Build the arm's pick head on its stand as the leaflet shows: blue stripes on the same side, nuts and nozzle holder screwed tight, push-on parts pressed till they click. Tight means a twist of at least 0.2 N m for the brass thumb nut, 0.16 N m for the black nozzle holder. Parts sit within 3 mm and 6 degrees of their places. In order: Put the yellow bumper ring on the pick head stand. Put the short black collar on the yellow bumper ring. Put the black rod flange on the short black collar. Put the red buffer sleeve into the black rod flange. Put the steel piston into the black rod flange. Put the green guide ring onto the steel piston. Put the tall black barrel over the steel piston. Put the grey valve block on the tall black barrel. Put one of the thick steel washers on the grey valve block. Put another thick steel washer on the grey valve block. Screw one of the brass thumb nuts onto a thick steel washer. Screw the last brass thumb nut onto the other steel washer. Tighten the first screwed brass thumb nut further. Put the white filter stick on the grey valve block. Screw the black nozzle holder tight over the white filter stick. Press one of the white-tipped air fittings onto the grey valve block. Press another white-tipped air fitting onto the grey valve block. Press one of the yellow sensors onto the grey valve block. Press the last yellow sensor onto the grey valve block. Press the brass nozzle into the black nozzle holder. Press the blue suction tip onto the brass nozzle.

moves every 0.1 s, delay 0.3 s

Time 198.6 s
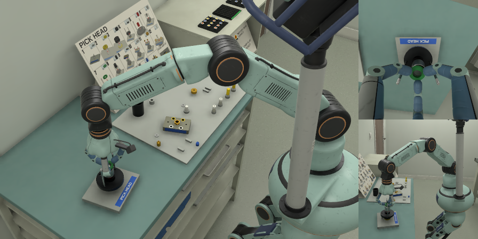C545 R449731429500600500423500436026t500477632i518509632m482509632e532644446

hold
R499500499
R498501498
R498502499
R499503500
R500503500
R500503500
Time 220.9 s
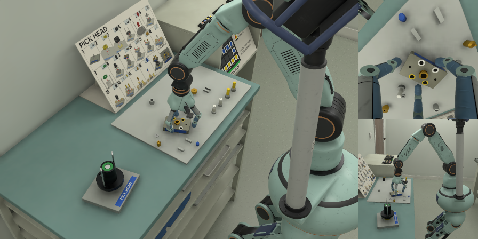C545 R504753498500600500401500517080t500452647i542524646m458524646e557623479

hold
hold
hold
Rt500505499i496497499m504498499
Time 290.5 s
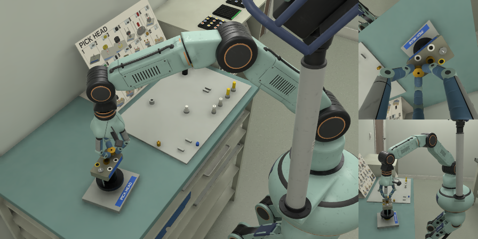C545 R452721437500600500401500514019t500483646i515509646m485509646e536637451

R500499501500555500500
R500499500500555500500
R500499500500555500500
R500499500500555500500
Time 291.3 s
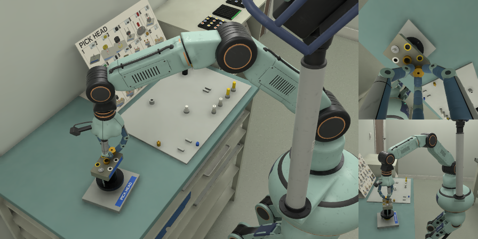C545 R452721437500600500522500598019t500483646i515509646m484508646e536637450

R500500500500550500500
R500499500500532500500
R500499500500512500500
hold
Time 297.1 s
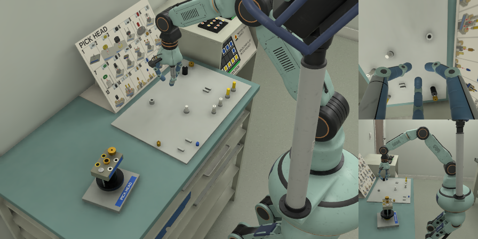C545 R495734543500600500463500593032t500476647i521512646m480512646e557632496

R517509542500482500500
R518509543500481500500
R518509543501481500500
R517509543501481500500
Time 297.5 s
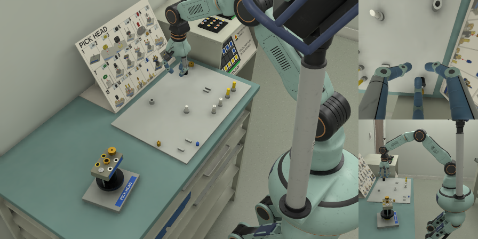C545 R503738561500600500439500579032t500476647i521512646m480512646e558639506

R517509541501482500500
R516509539501483500500
R512509530501486500500
R508510519501490500500
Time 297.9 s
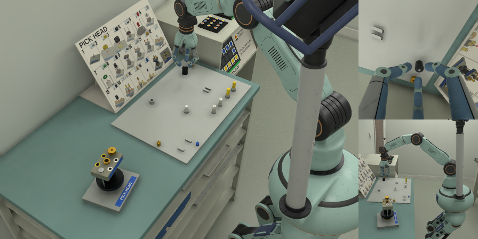C545 R510742580500600499419500559032t500476647i521512646m480512646e560649517

R505511510
R502511505500499500500
R501509502
R500506501
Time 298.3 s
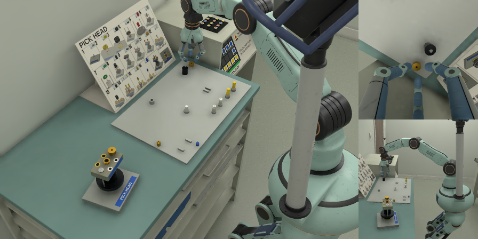C545 R515746591500600500410500544032t500476647i521512646m480512646e561655522

hold
hold
hold
hold
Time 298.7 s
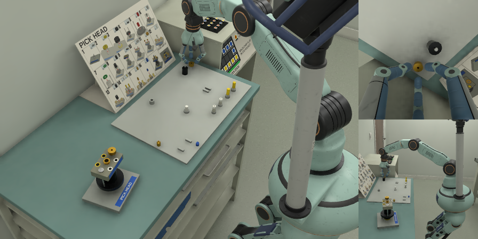C545 R516750593500600500410500543032t500476647i521512646m480512646e561658523

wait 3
R500501500500502500500
R500502500500504500500
R500504500500505499500
R501506500500505499500
R500508500
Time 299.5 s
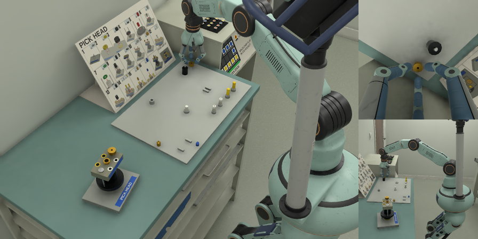C545 R516750593500600500411500546032t500476647i521512646m480512646e560658523

R500508500
R500506500
R500504500
hold
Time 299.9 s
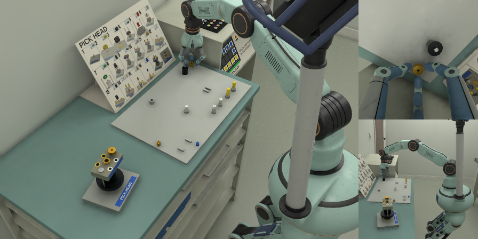C545 R516753593501600500413501549032t500476647i521512646m480512646e560660524

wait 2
Rt500505500i496498500m504498500
hold
Rt500505500i496498500m504498500
Rt500505500i496498500m504498500
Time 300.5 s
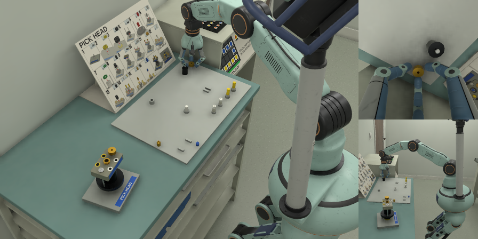C545 R516754593501600500413501549032t500476647i521512646m480512646e560660524

Rt500505500i496498500m504498500
Rt500500499i499499500m500499500
Rt500504498i496497498m504497498
Rt500507496i492495495m508495495
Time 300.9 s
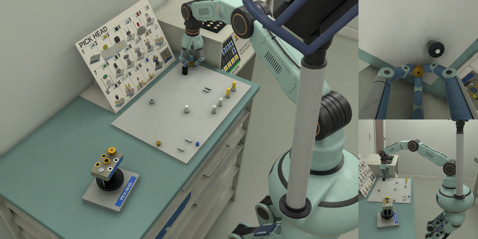C545 R516754593501600500413501549022t500482647i516510647m484510647e560660524

Rt500510496i489493494m512494494
Ri490494495
R500496500m510495495
R500489499
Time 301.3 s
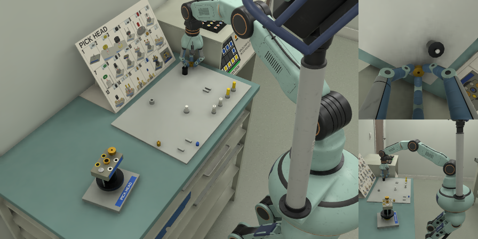C545 R516754593501600500413501549019t500483646i515509646m485509646e560660524

R498480495
R494471486500501500500
R492473481500495500500
R492483481500485500500
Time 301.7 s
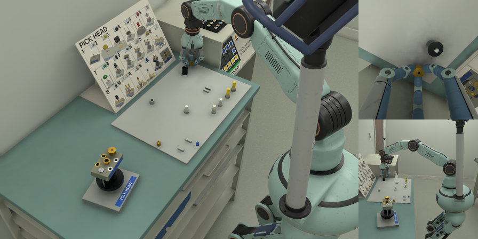C545 R516752593501600500413501549019t500483646i515510646m485509646e560659524

R491491478500479500500
R487492469500476500500
R484491461500475500500
R483491458500474500500
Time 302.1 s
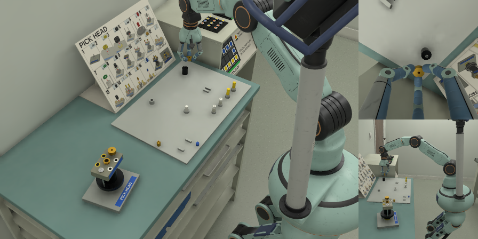C545 R513742586500600500409500541019t500483646i515510646m485509646e560650518

R483491458500474500500
R483491459500475500500
R483491459499475500500
R483491459499475500500
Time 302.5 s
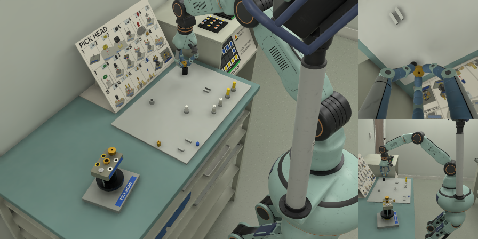C545 R506739570500600501400500504019t500483646i515510646m485509646e559640509

R483492459500475499500
R483492459500474499500
R483491460499475500500
R483491459499475500500
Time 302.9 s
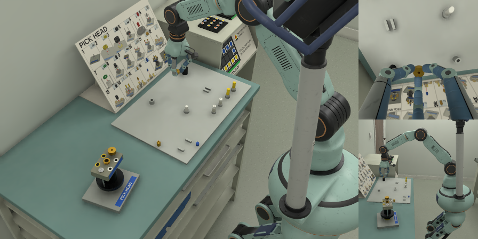C545 R499735552500600501406500466019t500483646i515510646m485509646e558633499

R484492459500475500500
R483491458500474500500
R483491458499474500500i490493494m511496495
R482491459499474500500
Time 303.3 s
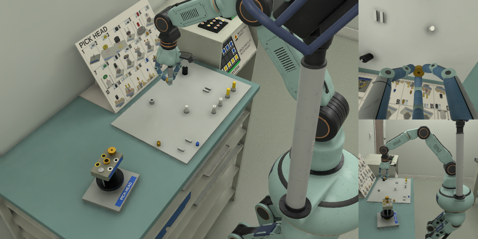C545 R491731532500600501429501430019t500483646i515510646m485509646e557627488

R483492459500475500500
R483492458500475500500
R483491458499474500500
R483491459499474500500
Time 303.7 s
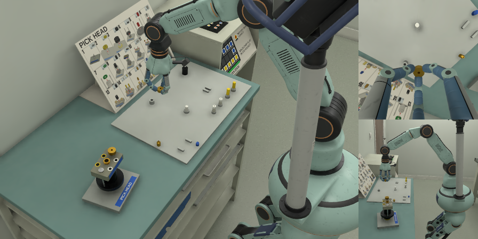C545 R483727513500600501461501408019t500483646i516509646m485509646e555625480

R483491459500475500500
R482491459500475500500
R482491458500474500500
R483492459499475500500t500506497i491494496m508495496
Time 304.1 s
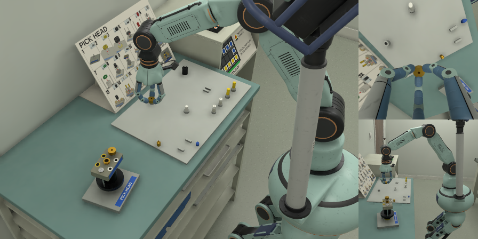C545 R476723495500600501499501400019t500483646i516509646m486509646e553624473

R483492459499474500500
R483492459500474500500
R483491459500475500500
R483491459500475500500
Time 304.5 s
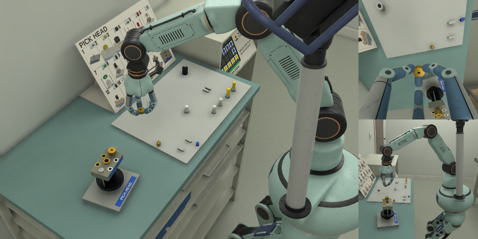C545 R470720479500600501532501405019t500483646i516509646m485509646e551625468

R482492458499474500500
R482492459499475500500
R483492460500475500500t500508497i490494495m510495496
R483491458500474500500i489494494m510495495
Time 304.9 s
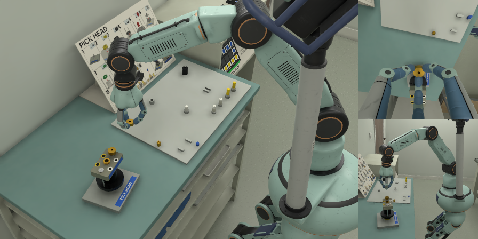C545 R461715459500600501570501428019t500483646i516509646m485509646e545628459

R482491458500475500500
R482492460499475500500
R485493465499475500500
R490496475500476500500
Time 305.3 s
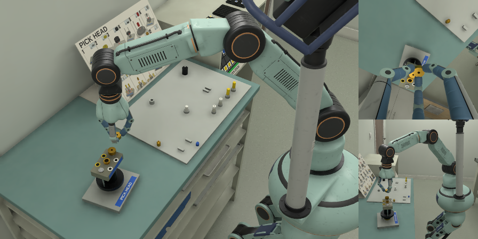C545 R454712440500600501592501460019t500483646i516509646m485509646e539635451

R492503481500481500500
R492512481
R493517483
R496517491
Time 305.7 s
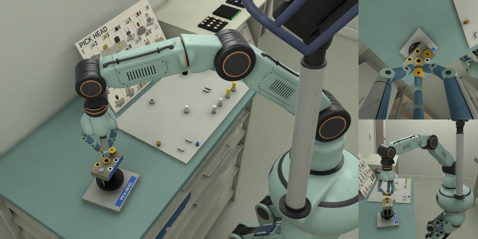C545 R449709428500600501600500492019t500483646i515509646m485509646e534640445

R499512498
R500507501
R500504500
R500502500
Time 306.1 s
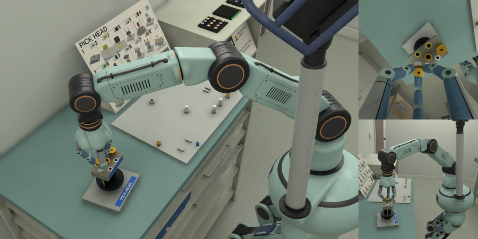C545 R446716421500600501600500499019t500483646i515509646m485509646e531646441

hold
hold
hold
hold
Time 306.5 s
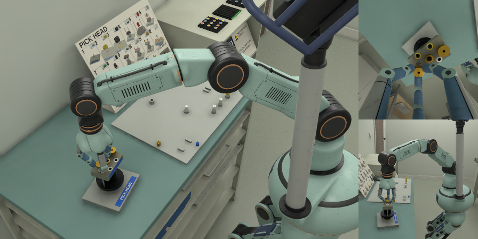C545 R446718421500600501600500499019t500483646i515509646m485509646e531646442

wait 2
R500501500499499501500
R499503499
R499503499499500501500
R500504499
R500503500
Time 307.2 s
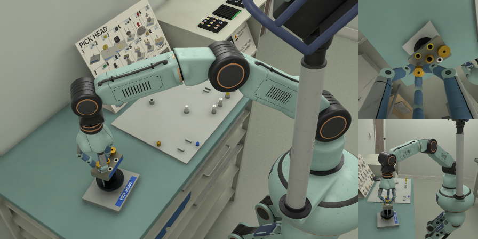C545 R446718421499600500600501500019t500483646i515509646m485509646e531645442

R500503500
R500503500
R500502500
R500501500
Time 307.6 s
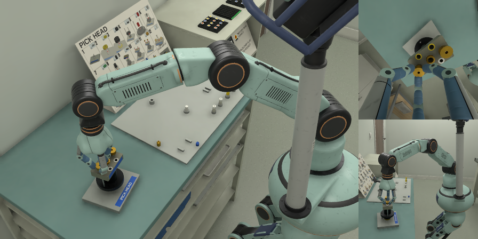C545 R446720421498600499600502500019t500483646i515509646m485509646e531645442

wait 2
R500500500500508500500
R500500500500518500500
R500500500500533500500
R500500500500546500500
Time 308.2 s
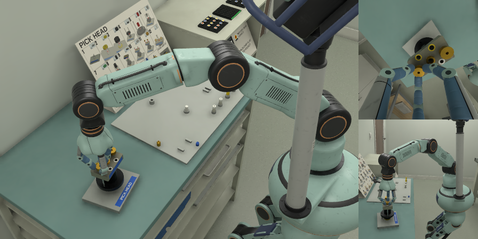C545 R446720421498600499600502500019t500483646i516509646m485509646e531645442

R500500501500553499500i491495496m509496496
R500500501500555499500i490494495m510495495
R500501501500554500500i489494495
R500501500500553500500
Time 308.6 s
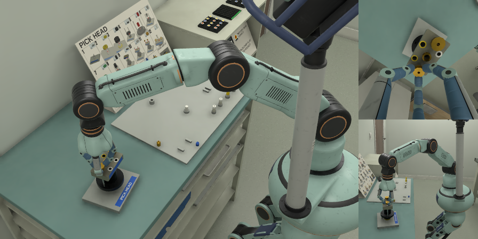C545 R446720421498600500584502446019t500483647i516509646m486509646e531645442

R500500500500554499500m509494495
R500501500500555499500
R500500501500555500500
R501500501500554500500
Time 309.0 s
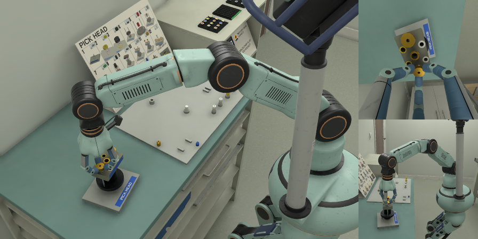C545 R446720421499600501519501402019t500483647i516509646m486510646e530646442

R501500500500554500500
R500500500500555499500
R500500500500555499500
R500501500500554500500
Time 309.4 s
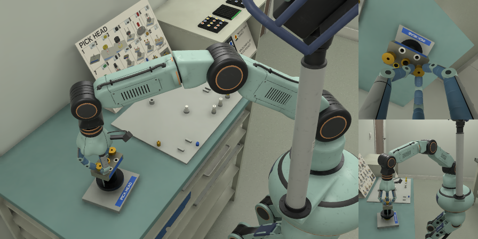C545 R446720422500600501441501419019t500483647i516509646m486509646e530647442

R501501500500555500500
R501500500500554500500t501508496i488495495
R500500499500553500500
R500500499500553500500
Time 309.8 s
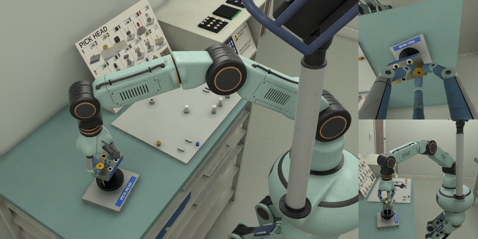C545 R446721422502600500401502489019t500483647i516509646m486509646e530647442

R500500500500553500500
R500500500500555500500
R500500500500554500500
R500500500500554500500
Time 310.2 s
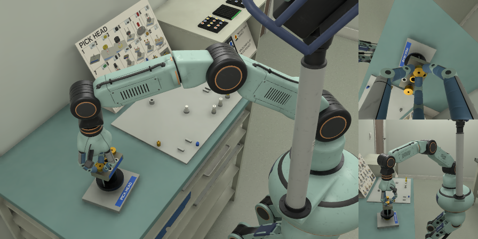C545 R446721421501600499417502556019t500483646i516509646m486509646e530647442

R500500500500554500500
R500501499500554500500
R499501499500554500500
R499500500500554499500
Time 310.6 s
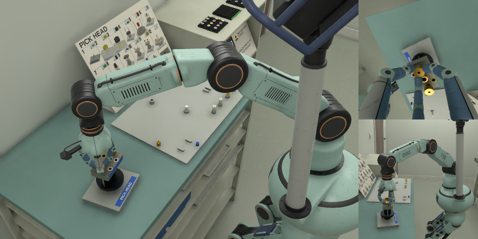C545 R446721421500600498495502600019t500483646i516509646m486509646e531646442

R500500500500554499500t501508497m509494496
R500500500500550500500
R500500500500532500500
hold
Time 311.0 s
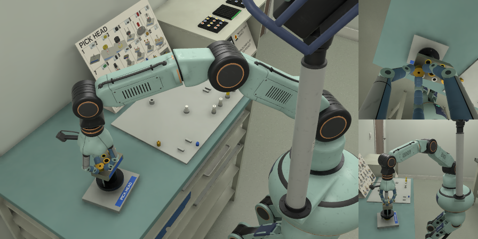C545 R446721421499600499569501573019t500483646i516509646m486509646e531646442

hold
hold
Rt500504498i494497497m505497497
R500501500500497500500t500499500i500499500m501500500
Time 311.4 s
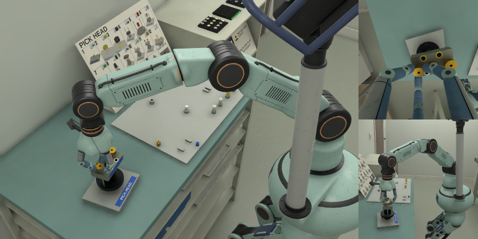C545 R446721421499600499591501542019t500483647i516509646m485509646e531645442

R500500500500489500500t500498500i502501500m498501500
R500500500501479500500t500496500i503502500m497502500
R500500500501465500500
R500499500501454500500t500498500
R500499501501449501500t500499500m499501500
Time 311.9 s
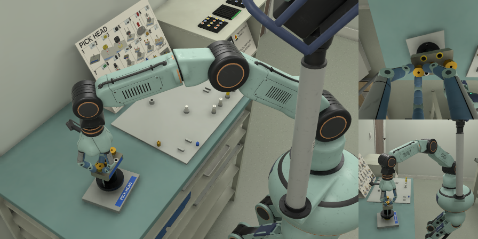C545 R446720421499600499588501548022t500481647i517510646m484509647e531645442

R500500501500448500500m499501500
R500500500500448500500
R500500500500448500500
R500499500501448500500
